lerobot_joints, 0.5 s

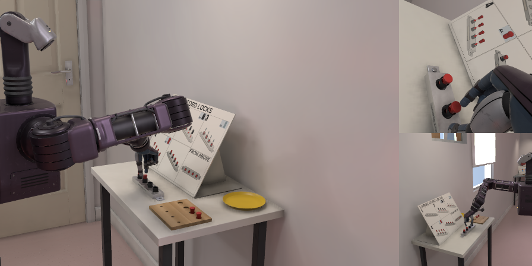R joints 99 9 -111 102 56 -54 77, 480 125 58, 1 0 -100, 83 55 1, 14, tips 13 20 104, 13 59 106, 5 36 62, -8 34 56, -18 33 50. Torso joints 578. Base. Camera -299 -1129 583, 61 75 -25, 78 -63 2
{"j1.pos": 99.1, "j2.pos": 8.6, "j3.pos": -111.4, "j4.pos": 101.8, "j5.pos": 55.5, "j6.pos": -53.9, "j7.pos": 76.7, "grip.pos": 18, "thumb_x.pos": 12.7, "thumb_y.pos": 20.3, "thumb_z.pos": 104.4, "index_x.pos": 13.2, "index_y.pos": 58.7, "index_z.pos": 105.8, "middle_x.pos": 4.9, "middle_y.pos": 36.1, "middle_z.pos": 62.4, "ring_x.pos": -8.5, "ring_y.pos": 34.0, "ring_z.pos": 55.7, "little_x.pos": -18.1, "little_y.pos": 33.0, "little_z.pos": 50.2, "t1.pos": 578.4, "forward.pos": 0.0, "left.pos": 0.0, "turn_left.pos": 0.0}

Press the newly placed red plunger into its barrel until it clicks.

{"j1.pos": 97.2, "j2.pos": 8.7, "j3.pos": -112.1, "j4.pos": 101.6, "j5.pos": 54.0, "j6.pos": -53.5, "j7.pos": 77.2, "grip.pos": 18, "thumb_x.pos": 12.6, "thumb_y.pos": 20.4, "thumb_z.pos": 104.4, "index_x.pos": 13.1, "index_y.pos": 58.4, "index_z.pos": 105.8, "middle_x.pos": 4.8, "middle_y.pos": 36.4, "middle_z.pos": 61.9, "ring_x.pos": -8.6, "ring_y.pos": 33.8, "ring_z.pos": 54.9, "little_x.pos": -17.9, "little_y.pos": 33.0, "little_z.pos": 50.4, "t1.pos": 578.2, "forward.pos": 0.1, "left.pos": 0.0, "turn_left.pos": 0.0}
